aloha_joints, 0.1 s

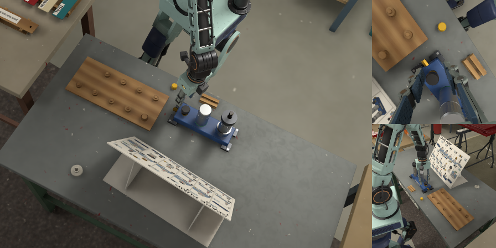R joints -13 23 31 126 -25 41 -21, 319 220 105, 0 -10 -100, -99 12 -1, 42. Torso joints 354. Base. Camera 978 559 1495, -38 -18 -91, -64 75 12
[-0.230, 0.403, 0.545, 2.197, -0.435, 0.710, -0.361, 0.30, 0.354, 0.000, 0.000, 0.000]

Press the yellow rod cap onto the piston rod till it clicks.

[-0.179, 0.309, 0.494, 2.334, -0.315, 0.629, -0.174, 0.28, 0.354, 0.000, 0.000, 0.000]
